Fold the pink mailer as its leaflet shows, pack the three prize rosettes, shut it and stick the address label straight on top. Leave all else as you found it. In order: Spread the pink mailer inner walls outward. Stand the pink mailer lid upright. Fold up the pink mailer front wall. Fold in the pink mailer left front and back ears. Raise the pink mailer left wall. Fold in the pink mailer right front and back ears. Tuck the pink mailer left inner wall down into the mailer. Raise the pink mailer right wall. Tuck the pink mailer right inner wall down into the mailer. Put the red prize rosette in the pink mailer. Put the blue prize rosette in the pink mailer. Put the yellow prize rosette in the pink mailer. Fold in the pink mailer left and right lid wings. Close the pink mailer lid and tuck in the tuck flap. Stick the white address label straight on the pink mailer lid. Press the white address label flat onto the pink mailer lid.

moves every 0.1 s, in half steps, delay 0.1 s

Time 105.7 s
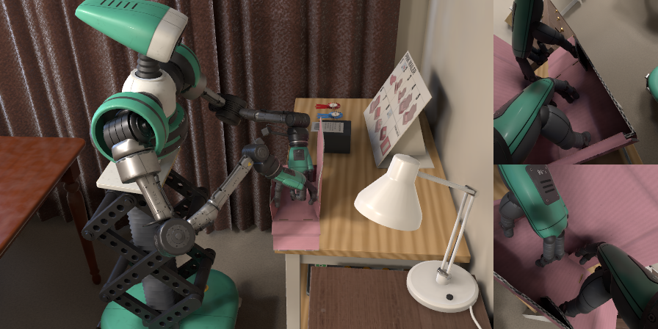C531 R525738591504600500599496511089t514495624i524604624m506595625r491540565l479539560e445718526 L527745615501600499503501600064t515492624i524414625m506414625r490460566l479460559e476713700

R502498503t502498500i500493501m500502500 Lm500496502
R501482484t502499500
R501462467500498500500t500504501i500498501m500499500l500500499 Lt498495501
R496454446500486503500t499510501i499497501m500496500r499501498l500501498
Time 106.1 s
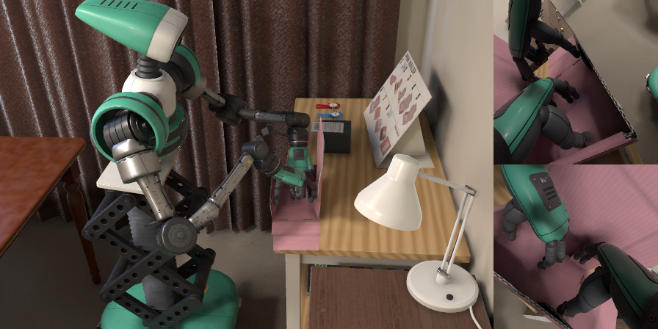C531 R525735590504600500599496511087t516494624i524597625m506597625r491540565l479539560e446718527 L527745615501600499503501600064t515492624i524414625m506414625r490460566l479460559e476713700

R490460434500474503500t499512501i499496501m500495500r500500497l501500497 Lm500496502
R482472427501468502500r500500497l501501497
R475488427502468499500t500494499i500502499m500504500r500500502l500500502
R457510430503474493500r500500502l500500502
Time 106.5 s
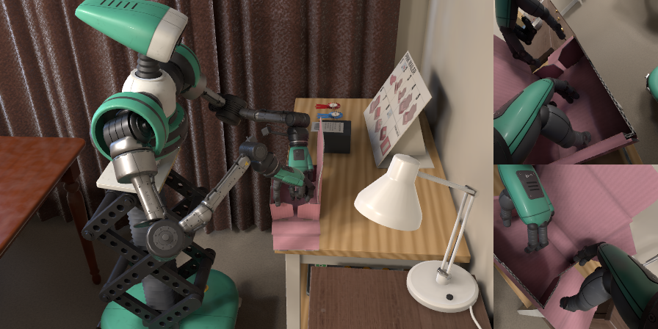C531 R522728577503600501596497528071t515506625i523593626m506592625r490540563l479540557e441712516 L527744615501600499503501600063t515492625i524414625m506414626r490460566l479460559e476713700

R442530433505482487500r500500502e380436418 Lt498496500
R436540442507488485500m500501500r500500501l500500501
R440540450505492487500e398394433
R447538457505494487500e424376446
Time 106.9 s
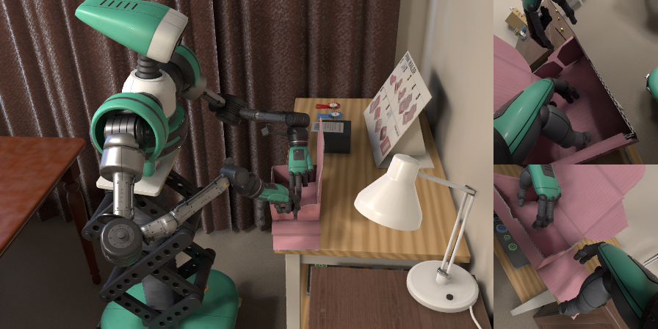C531 R510733565512599505591487539084t515497624i523596625m506597625r490540565l479539559e420699501 L527744615501600499503501600063t515492625i524414625m506414626r490460566l479460559e476713700

R457536467505494489500
R463534480504494492500
R467534484503496493500e467460494
R464536484504496495500e444502511 Lm500495501
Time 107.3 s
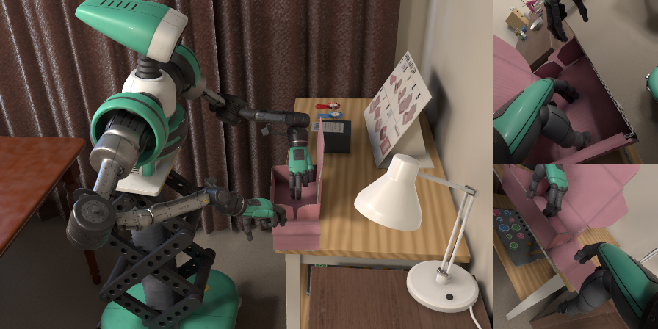C531 R501740559519598509588479542084t515497624i523596625m506597625r490540566l478539560e408678493 L527744615501600499503501600063t515492625i524414625m506414626r490460566l479460559e476713700

R454556484504500492500e414542532
R443578486504502492500e404556544
R435594492503504490500e407552552 Lm500496501
R436596497504504492500e420542553
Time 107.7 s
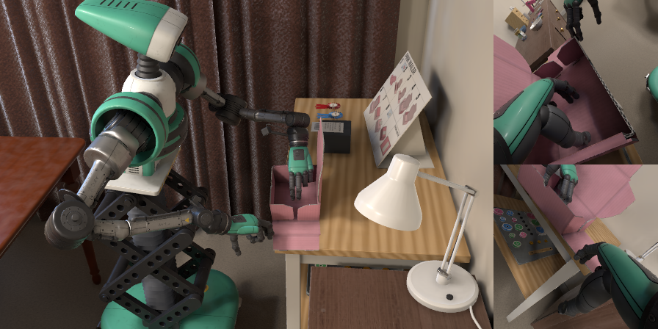C531 R491752557525596512587472542084t515497624i523596625m506597625r490540566l478539560e393683498 L527744615501600499503501600063t515492625i524414625m506414625r490460566l479460559e476713700

R444586498504504492500
R454570498504502492500
R472542498
hold
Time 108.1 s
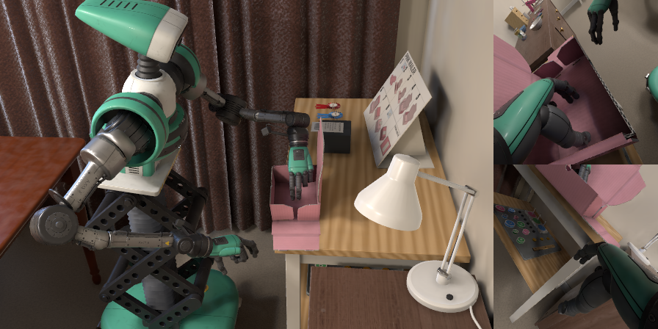C531 R481767557532594514585465539084t515497624i523596625m506597625r490540566l478539560e380690507 L527745615501600499503501600063t515492625i524414625m506414625r490460566l479460559e476713700

hold
hold
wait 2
R504500499
hold
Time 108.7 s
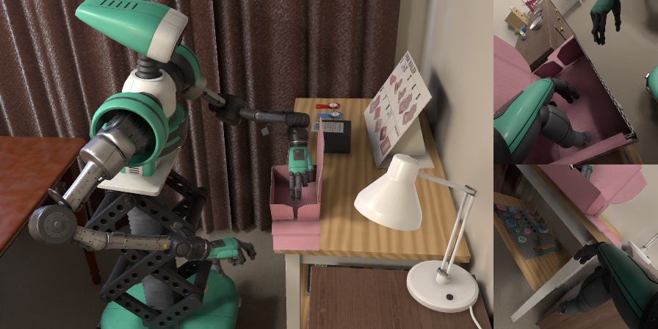C531 R480768557531594514585466539084t515497624i523596625m506597625r490540566l478539560e379690508 L527745615501600499503501600063t515492625i524414625m506414625r490460566l479460559e476713700

hold
Lt499497499
hold
hold
Ri498501501m498512499
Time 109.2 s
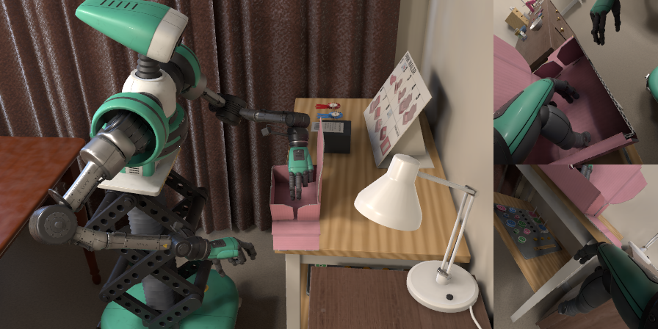C531 R480768557531594514585466539084t515497624i523596625m506597625r490540566l478539560e379690508 L527745615501600499503501600064t515493624i524414625m506414625r490460566l479460559e476713700

Ri499517495m498517497 Lt498496501
Ri501517495m499517496
Ri502516494m500517495 L498524501
Ri502514493m500517494
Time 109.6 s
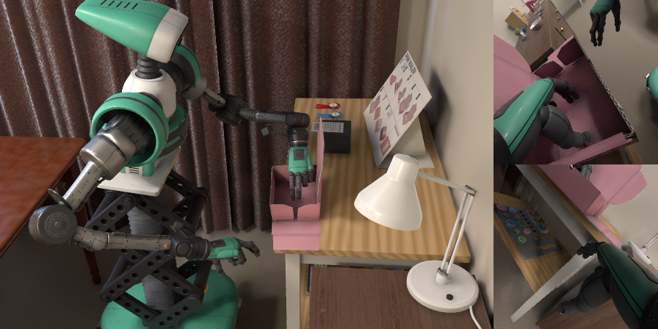C531 R480768557531594514585466539096t515497624i523612621m504615622r490540566l478539560e379690508 L527745615501600499503501600064t515492624i524414625m506414625r490460566l479460559e476713700

Ri501511493m500516492 L500524503
Ri501510493m500514492
Ri501511492m500510494 Lt499496500
Ri501512491m500507497
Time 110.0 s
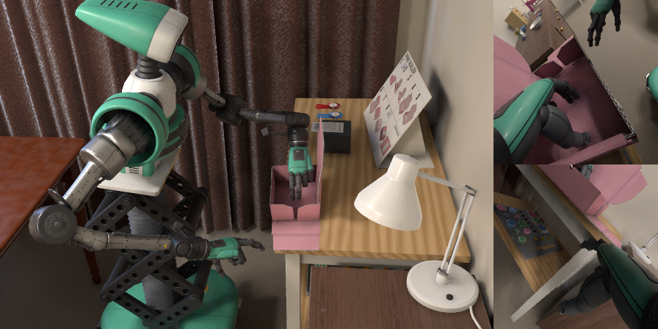C531 R480768557531594514585466539096t515497624i525627612m504636613r490540566l478539560e379690508 L527745615501600499503501600064t515493624i524414625m506414625r490460566l479460559e476713700

Ri501510491m500505498 Lm501496502
Ri501507493m500505498
Ri501505494m500505497
Rm500505497 Lt499496501
R512500499i501505494m500505496
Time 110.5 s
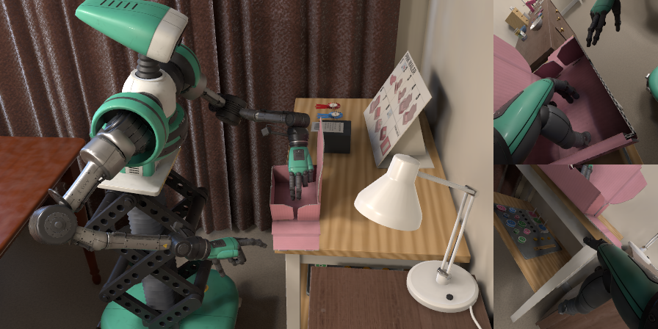C531 R480768557531594514585466539096t515497624i526638603m504645609r490540566l478539560e379690508 L527745615501600499503501600064t515493624i524414625m507414625r490460566l479460559e476713700

R526500501501502502500i501505494m500505496
R534492503m500504496
R532480504i500505494m500504497 Lm500496501
R524468503i500505494m500502498 L500524503
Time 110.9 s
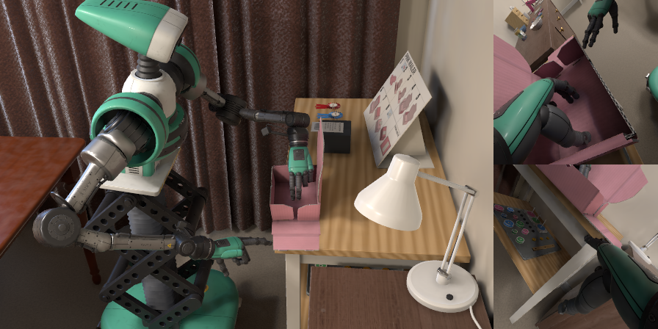C531 R484767557531594514586466538096t515497624i527641600m504651604r490540566l478539560e381692508 L527744615501600499503501600063t515492625i524414625m507414626r490460566l479460559e476713700

R516464501
R519464499498496501500i500502498m496507492 Lt499496499
R527470496500492503500m492512485
R534474496500490503500i500499501m489512485
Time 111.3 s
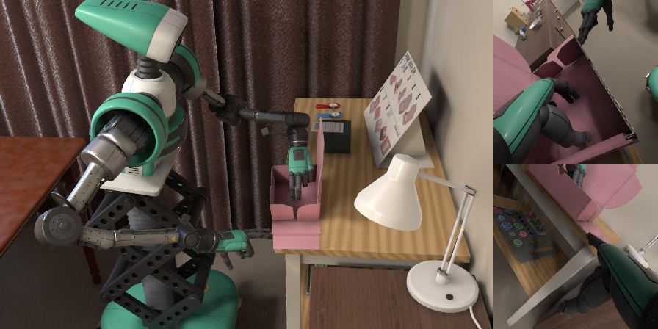C531 R486761557530594514586467539096t515497624i527646595m508646610r490540566l478539560e384690505 L527744615501600499503501600063t515492625i524414625m506414625r490460566l479460559e476713700

R542476497500490503500i500498502m487513486 Lt499496500
R545476497498488504500m487514487
R546476496497486507500m487514488 L501524502
R546476496496486508500m487515489 L501526502
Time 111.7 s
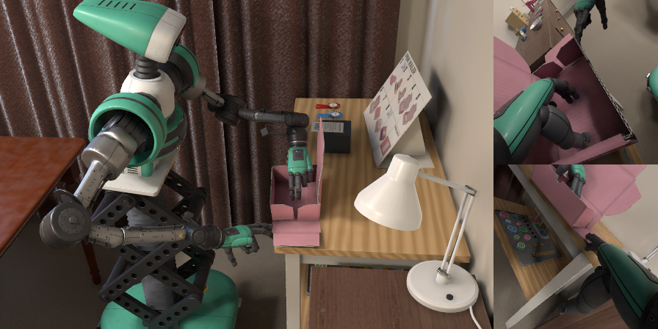C531 R489757556529594516582467547096t515497624i527644597m508630620r490540566l478539560e393682497 L526745615502600499503501600064t514493624i524414625m505414625r490460566l479460559e476713700

R546474496494484509500m488516490 Lt501495501
R544476493494480509500m488516491 L501528502t502495501
R546476492494478509500m489517492 Lm502495502
R550474487494474509500m489517493
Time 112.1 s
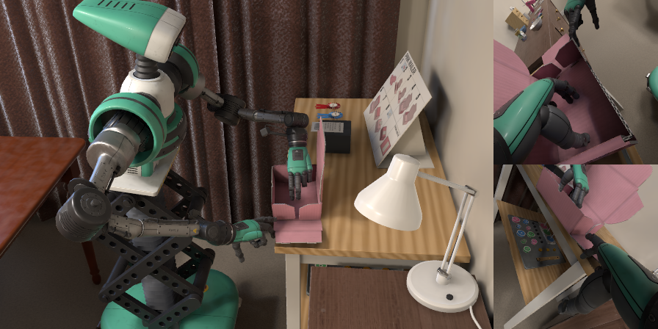C531 R494753556525595519575469558096t515497624i527643597m507609628r490540566l478539560e410669491 L526745615502600499503501600064t513494624i524414625m506415625r490460566l479460559e476713700

R555466478495470506500m489517494 Lt503493500
R560458467496468505500m490518495
R560454457497468502500m491518496 L500528503m501494501
R544462461498470504500m490517493 L497526502m502496501
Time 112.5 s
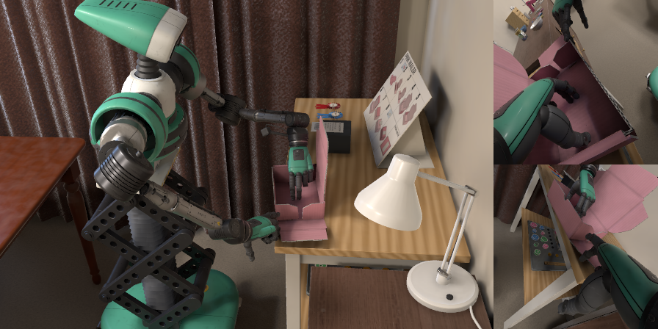C531 R502747552518596521561473575096t515497624i527643597m504610627r490540566l478539560e436643495 L527745615502600499502501600063t515492624i524414625m506413625r490460566l479460559e476713700

R533466467500474503500m492517493
R522476479501482502500m496517492 Lt499497501
R512488489501490502500m505517491 L494524502m502499502
Rm511516490 Lt500498501
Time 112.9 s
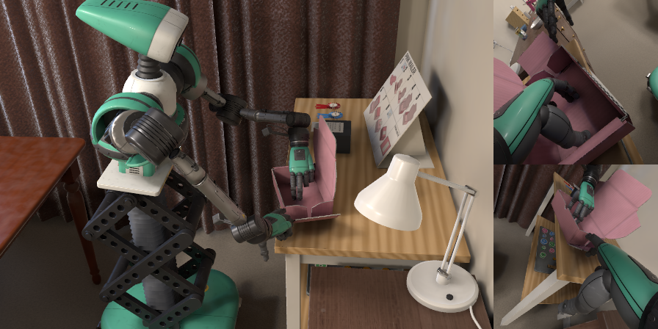C531 R508741545512597522546474585096t515497624i527643597m498624622r490540566l478539560e449631504 L528745615501600499502501600063t515491624i524414625m506411625r490460566l479460559e476713700

Rm512515489 Lm502499501
Rm513514488 L495524503m502499501
Rm507514487 Lt500498500m501499501
Rm497514487 Lm501500501
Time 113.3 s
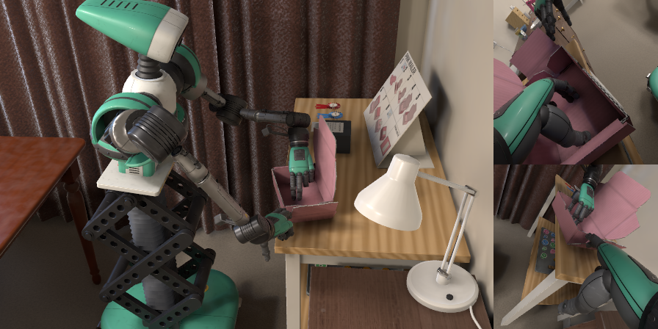C531 R508740544512597523545475585096t515497624i527643597m512641611r490540566l478539560e449631505 L527744614501600499502501600063t515491625i524414625m507412626r490460566l479460559e476713700

R501500502m487513487
Rm487509490
R502502503m486504495 Lt500498500m501500501
Rm489497503
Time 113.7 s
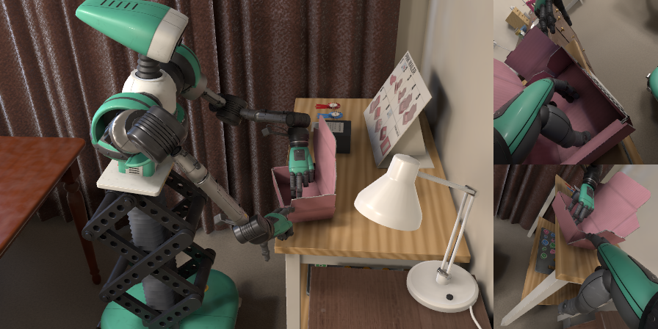C531 R508740545512597523545474585096t515497624i527644597m503656598r490540566l478539560e449631505 L527744614501600499503501600063t515492625i524414625m506413625r490460566l479460559e476713700

Rm496495507 Lm501501501
Rm508496507 Lt500499500
Rm514496507
R500500500m513497504
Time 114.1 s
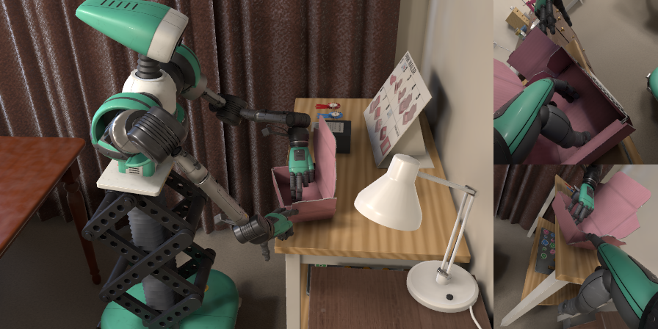C531 R508740545512597523546474585096t515497624i527644597m495652603r490540566l478539560e449631505 L527745614501600499503501600064t515492624i524414625m506413625r490460566l479460559e476713700

R496500498500502500500m513501498 L494524502m501501501 B501500502
R491500494m512504493 L490524497502504503500 B502500505
R485500489500502500500m508505493 L489524491502506503500m501502501 B503500509
R480500485500504500500m499506492 L487524485502506503500t501498500 B504500513
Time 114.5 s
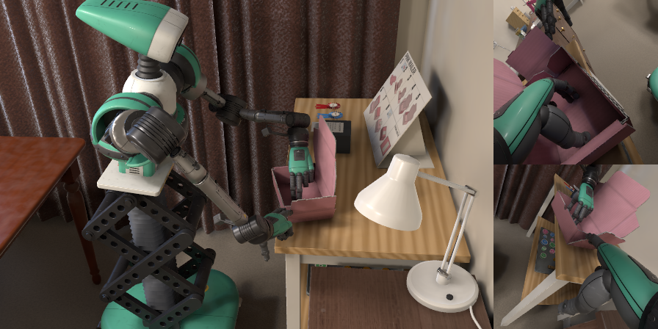C531 R508740545512597523546474585096t515497624i527644597m512650606r490540566l478539560e449631504 L527745614501600499503501600064t515492624i524414625m506413625r490460566l479460559e476713700

R476500480500506500500m488508490 L483524480502508503500 B505500516
R471502477500508500500m486508489 L481524477502510503500m502502501 B506500519
R467502474500508500500m486505493 L480524475502510503500 B507500521
R463502475498508501500m489497503 L477524472502510503500 B508500523
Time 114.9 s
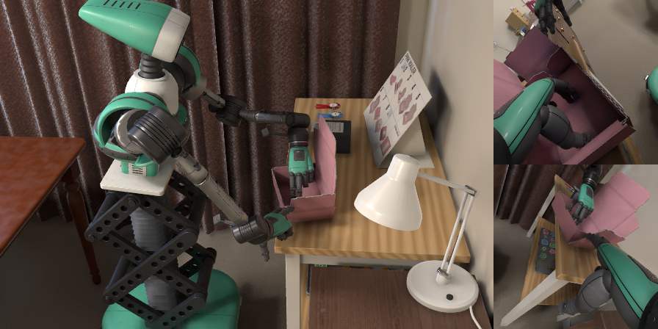C531 R508740544512597523546474585096t515497624i527644597m503657596r490540566l478539560e450630503 L527745614502600499503501600064t515493624i524414625m506414625r490460566l479460559e476714699

R461500474498508501500m496495507 L478524469502510503500t501498501 B508500523
R463500472498508501500m506496507 L479524471501510504500 B508500523
R464500474500508500500m514496507 L479524474501510504500 B507500523
R467502477501508502500m513495507 L480524475502510503500 B507500522
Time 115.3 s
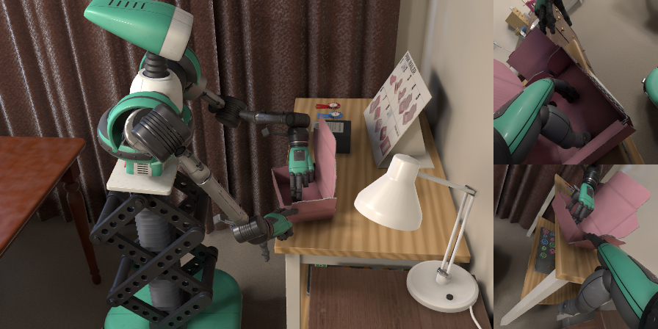C531 R508740544513597522546474585096t515497624i527644597m495653601r490540566l478539560e453629502 L527744614502600499503501600064t515493624i524414625m507414625r490460566l479460559e475714699

R470502479501506502500m513496504 L482524478502508503500 B506501519
R476500483498504501500m512501497 L483524483501506504500m500502501 B505501516
R481500487498504501500m507505493 L486524488501506504500 B504500513
R484500492m498505493 L488526494 B503500509
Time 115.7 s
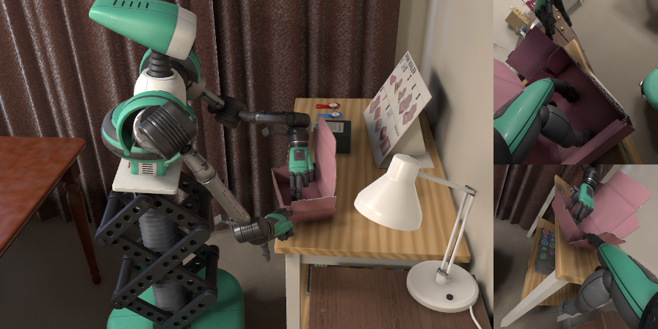C531 R508740545512597523545474585096t515497624i527644597m512648608r490540566l478539560e456627503 L527744615501600499503501600063t515491625i524414625m507413625r490460566l479460559e475715699

Rm488506492 Lt502500500m500504500 B502500505
R500500500500500500500m487508490 Lt502500500
Rm486508490 L496524508
R503500500m489501498 Lt502501500
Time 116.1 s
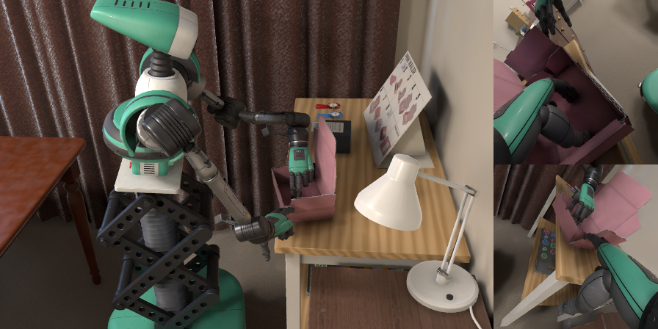C531 R508740545512597523545474586096t515497624i527644597m503654599r490540566l478539560e458627504 L527744615501600499503501600063t514491624i524414625m506413625r490460566l479460559e475715698

Rm496497505
Rm507496507 Lm501504501
Rm514494509 Lt503501501
Rm514493508 Lm500505501
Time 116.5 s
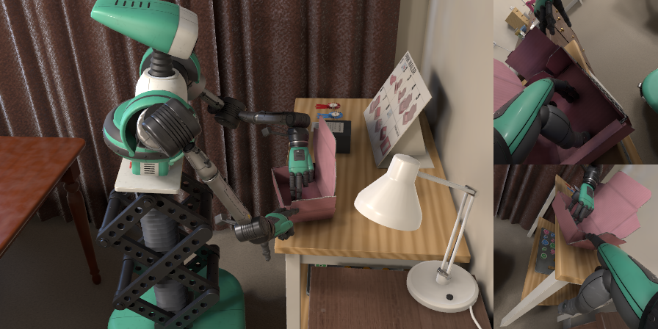C531 R508740545512597523545474585096t515497624i527644597m495654601r490540566l478539560e458627504 L527744614501600499503501600063t514492624i524414625m506413625r490460566l479460559e475715698

Rm514500499
Rm512504493
Rm505505493
Rm496505493
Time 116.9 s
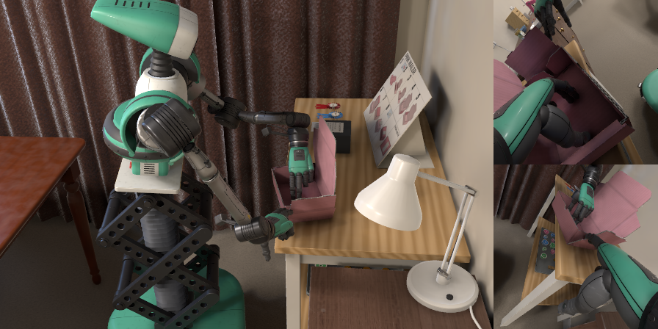C531 R508740545512597523545474585096t515497624i527644597m513650605r490540566l478539560e458627504 L527744614501600499503501600063t514492625i524414625m506414625r490460566l479460559e475715698

Ri499494506m489499500 Lt504501500
R508496504502496499500t500506500i497456527m493448522
R517494510504492499500t500511500i497445527m498443523
R526490516507484500500t500512500i498455516
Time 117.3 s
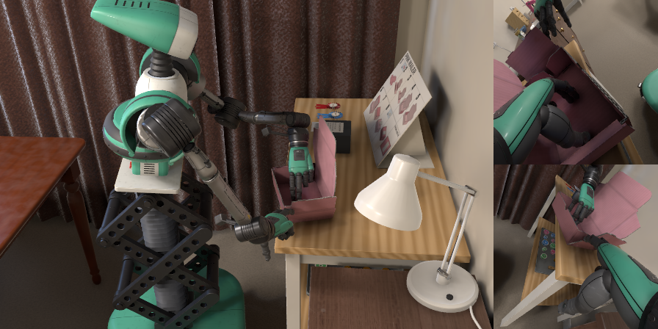C531 R509740545512596523544474586096t515499624i526630609m505637613r490540566l478539560e458627504 L527744614501600499503501600063t514492624i524414625m506414625r490460566l479460559e475715698

R534488520509480499500i499477504m500485502 Lm501505500
R537486520510478497500t500507500i500493500m500490500 Lt504502501
R538486522512478499500i500495500m500488500 Lt505502501
R538484522512476499500i500496500m500488500 Lm500504500
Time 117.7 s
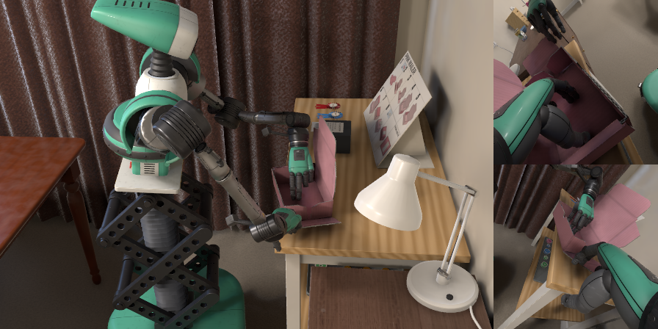C531 R515738549510595530533468589062t515511624i524583626m506592625r490540566l478539560e464629505 L527744614501600499503501600063t514492624i524414625m507414625r490460566l479460559e475715698

R541484523510476497500t500505500i500499500m500501500
R541484523512478496500t500499500i500499500m500503500
R538486522512478496500t500499500i500499500m500499500
R538486522510478497500t500507499i500495499m500492499r500500499l500500499 Lt505503500m500502500
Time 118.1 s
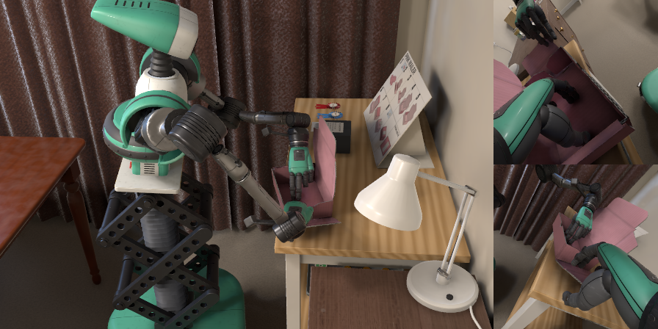C531 R522734554505592539518461590053t515516624i524581625m506587625r490540566l478539560e471633507 L527744614501600499503500600062t514492625i524414625m507415625r490460566l479460559e475715698

R538486522510478497500t501516497i499492499m500489498r500500497l501500497
R541484523512478499500t500498500i500501500m500499500r500500501l501500500
R539486524513478498500m500501501l500500501 Lt506503500m499502501
R534486527513480498500
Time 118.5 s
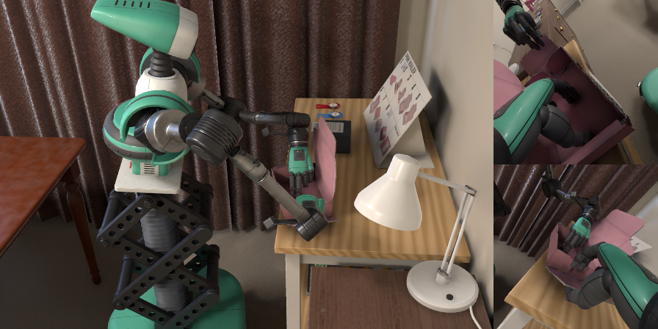C531 R529731558499589546503454589038t516524623i523575625m506578624r490540564l479539558e480637511 L527744614501600500503500600062t514492625i524414625m507415625r490460566l479460559e475715698

R523486533512484499500 Lm499501501
R511486539512490499500
R501488546512496499500
R496494550510500500500
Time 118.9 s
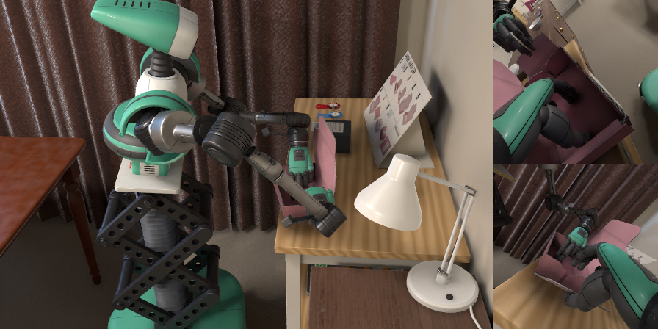C531 R534728564494584553492446584051t515514624i523580625m506580625r490540566l478539559e486641515 L527744614501600499503501600062t514492624i524414625m506415625r490460566l479460559e475715698

R496500552508502501500t500501500
R496510552 Lt507504500m499500501
R496518550
R497524544492500499500t500502500
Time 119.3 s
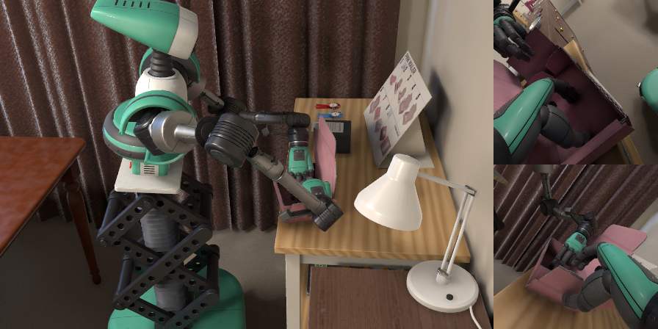C531 R533728575494581558492442581052t515513624i523580625m506580625r490540566l478539559e488642516 L527744614501600499503501600062t514492624i524414625m506415625r490460566l479460559e475715698

R498524538482500498500t500503500e510492515
R502520533470500497500t500504500e501482509 Lm500499501
R503516528463500497500t500506500l501499501e496478505 Lm500498501
R502510523466500497500e495474506 Lt505501501
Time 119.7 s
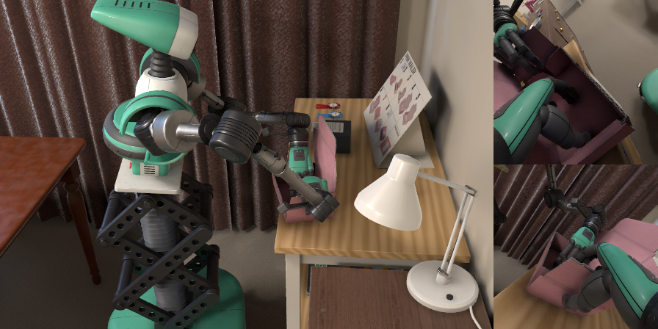C531 R532733581495587548492451587053t515511624i523580625m506580625r490540566l478540559e489641518 L527744614501600499503501600064t516494624i524414625m506416625r490460566l479460559e475715698

R500508517472500498500t501506500e499480508 Lm500495502
R501506512480502500500t501506500e501486509 Lt502497501m500494502
Re498488504 L498524504t502496500i500498501m500493502
R503504500496502501500t501507500 Lm500493502
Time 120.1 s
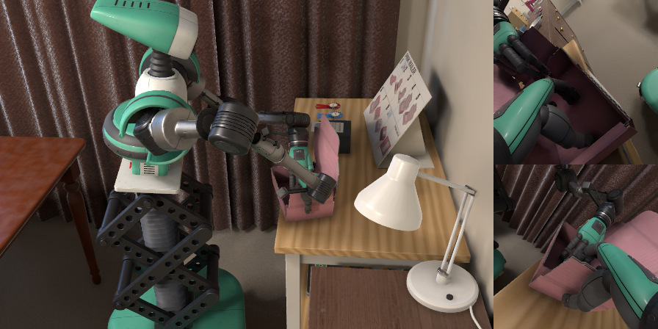C531 R532734584497595531490469595052t515512624i523580625m506580625r490540566l479540560e489637520 L527744615501600499503501600065t518496625i524415625m506417625r490460566l479460559e475715699

Rl500499500 Lt501496500m500492502
R503504500t501507500 Lt501495500
Rt501502500i500505500m500505500 Lt500495501m500492502
R503498498500500500500t501497500i500509500m500509500e495502493 Lt500494500m500491501
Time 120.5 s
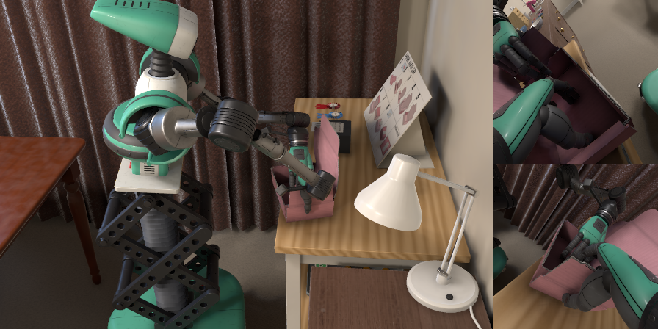C531 R532734584497596529490471595052t515513625i523580625m506580625r490540566l479540560e489636520 L527744615501600499503501600065t517496624i524414626m506417625r490460566l479460559e475715699

R503494498t501496500i500507500l500498500e492504489 Lt499494500
R503490498t501496500e491504487 Lt499493500i499500499m500490501
R504486495t501497500m500501500e490498490 L498524501
R504484495t501497500e491492494 L498522501t498493500
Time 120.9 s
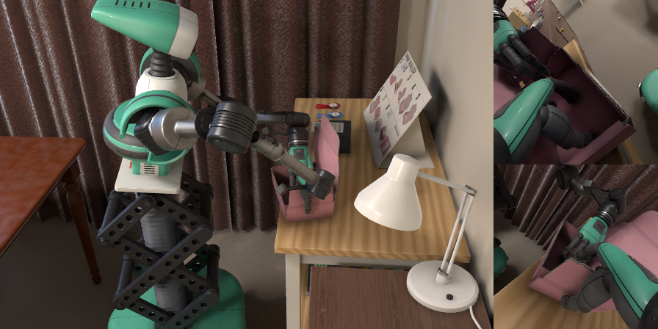C531 R532733584497596529490471595065t515508624i524588625m506588625r490540566l479538560e488637519 L527744615501600499503501600066t517495624i524413626m506414625r490460566l479460559e475715699

R502486496e492492496 Lt498492500
R503486498t500499500l500500499 Li501500501
R503480498503500500500l500501500 Lt497492501m501492502
R501472502508498501500l500501500 Lt497491500
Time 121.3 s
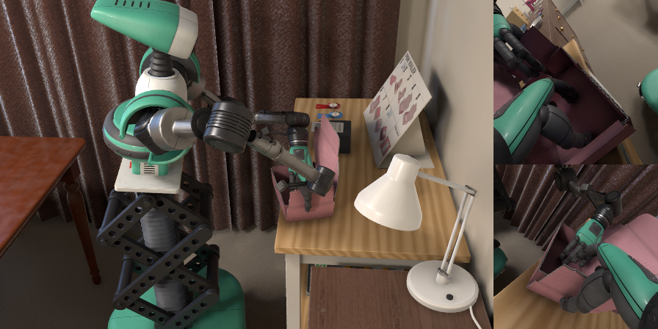C531 R532730583498596529490471595068t516505624i524588625m506588625r490540566l479538560e486635517 L527744616501600499502501600065t517494624i523414625m506414625r490460566l479460559e475715699

R502464506512498503500t499500500 Lt496491500
R503460508514498502500t499502500 Lt497494500m500497501
R504460502512500503500 Lt498492500i500502500m500503500r500500498l500500499
R505462489508500501500 Lt499491500i500503500m500504500r500500497l500500497
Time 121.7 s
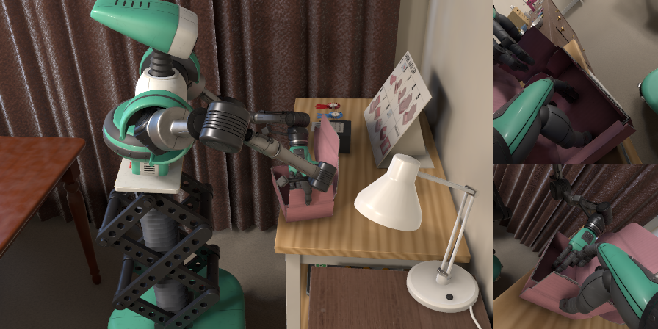C531 R532723584496593535489464593070t515503624i524588625m506588625r490540566l479539560e484635516 L527744616501600499502501600064t516493624i524414626m506413625r490460566l479460559e474715699

R507462475t500503500 Lt499491500r500500497
R508464463497500500500t500503500 Lt499492500r500500497l501500498
R510468449496500501500t500503500 Lt499493500i500501500m500501500r500500497l500500498
R512476430493500500500 Lt499494500
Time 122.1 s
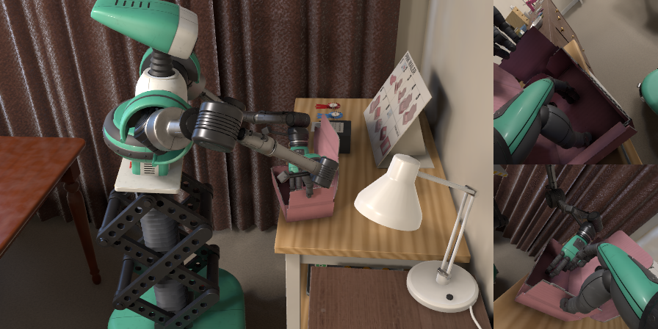C531 R533715580496592538490461592068t515505624i524588625m506588625r490540566l479539560e480632513 L527744615500600499502501600063t516494624i523416626m506415625r490460563l479460556e475715699

R515484418 Lt499495500i501500500r500499499
R514488424496500501500 Lt499496500m500500501r500499500
R513494442496498501500t500499500 Lr500499501l500500501
R508498470 Lt499496500i500499500m500499500r500500502l501500502
